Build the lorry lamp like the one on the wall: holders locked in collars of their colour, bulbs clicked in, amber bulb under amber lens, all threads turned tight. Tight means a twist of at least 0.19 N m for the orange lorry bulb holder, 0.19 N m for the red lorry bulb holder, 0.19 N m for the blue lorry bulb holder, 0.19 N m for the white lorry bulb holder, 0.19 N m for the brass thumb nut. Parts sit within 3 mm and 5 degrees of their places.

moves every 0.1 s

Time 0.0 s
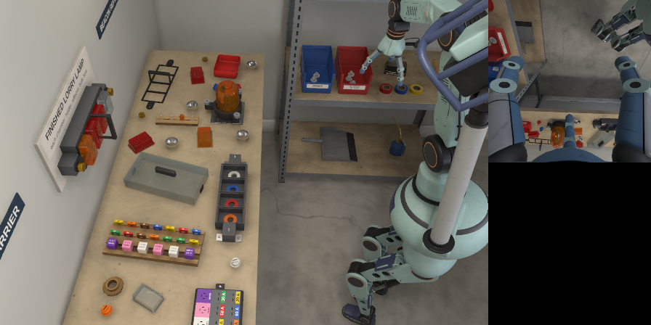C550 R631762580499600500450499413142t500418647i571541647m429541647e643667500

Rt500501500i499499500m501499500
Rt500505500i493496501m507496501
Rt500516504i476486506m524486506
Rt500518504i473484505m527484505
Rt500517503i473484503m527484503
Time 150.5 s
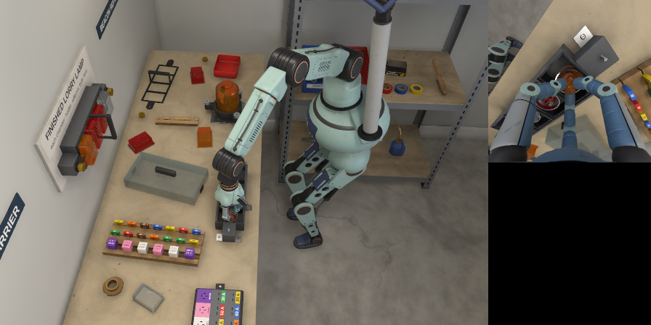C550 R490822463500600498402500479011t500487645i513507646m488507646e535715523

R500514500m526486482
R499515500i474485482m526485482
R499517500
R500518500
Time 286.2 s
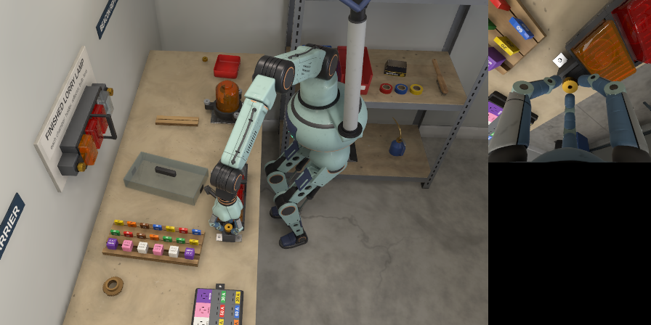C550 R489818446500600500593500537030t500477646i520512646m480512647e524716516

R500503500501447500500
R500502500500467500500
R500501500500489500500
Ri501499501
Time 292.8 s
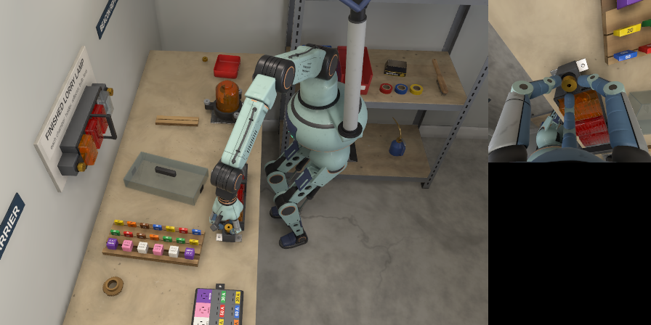C550 R489817446500600500434500575030t500477646i520512647m480511647e524715516

R500500500501444500500
R500500500501445500500
R500500500500444500500
R500500500500444499500
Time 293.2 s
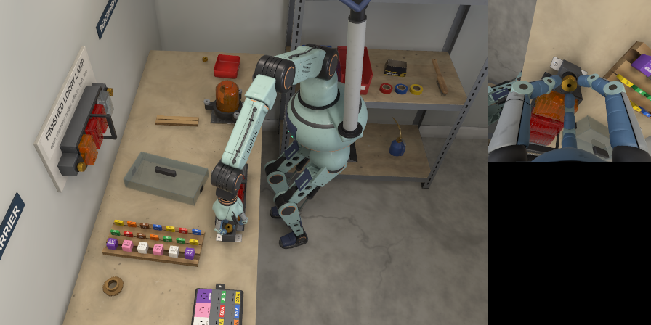C550 R489817446500600500400500502030t500477646i520512647m480511647e524715516

R500500500501444500500
R500500500500444500500
R500500500500444500500
R500500500501444500500
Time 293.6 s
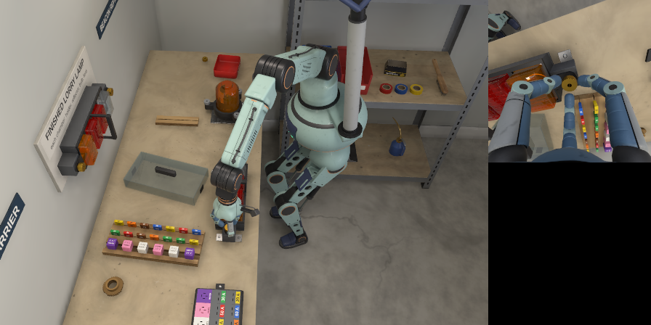C550 R489817446500600500432500427030t500477646i520512647m480511647e524715516

R500500500501445500500
R500500500500445500500
R500500500500445500500
R500500500501444500500
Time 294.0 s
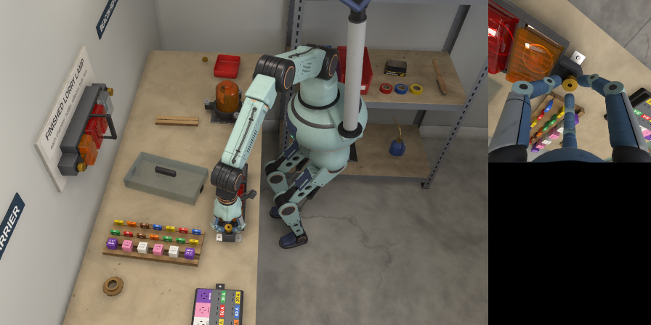C550 R489817446500600500497500400030t500477646i520512647m480511647e524715516

R500500500501444500500
R500500500500445500500
R500500500500444500500
R500500500501444500500
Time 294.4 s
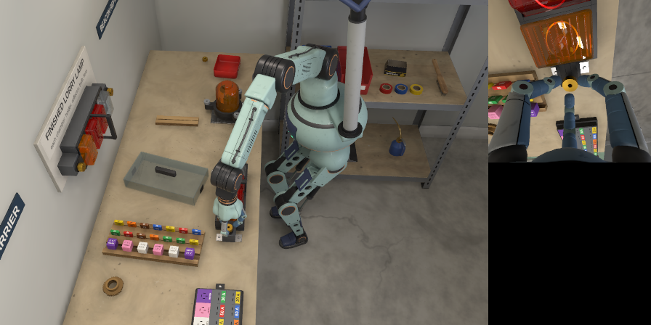C550 R489817446500600500579500439030t500477646i520512647m480511647e524715516

R500500500501444500500
R500500500500444500500
R500501500500444500500
R500503500500445500500
